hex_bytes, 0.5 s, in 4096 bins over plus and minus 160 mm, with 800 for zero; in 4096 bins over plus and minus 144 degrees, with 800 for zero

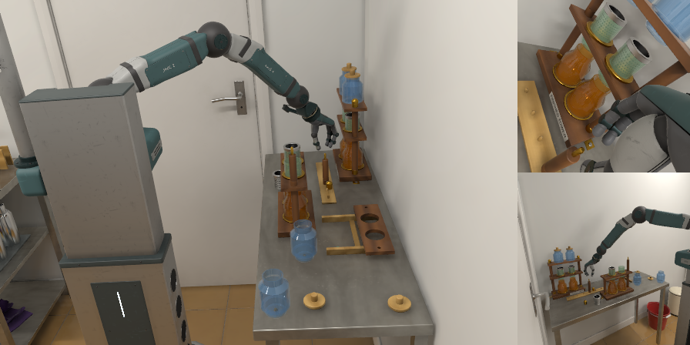R 174 679 1595, -1 100 -1, 86 1 52, 29, tips 16 25 124, 24 69 125, 6 70 125. Base. Camera 847, -4 43 90, 100 9 0

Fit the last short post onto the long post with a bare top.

81A8438658018007FCA1E800800800800800800800800800800800800
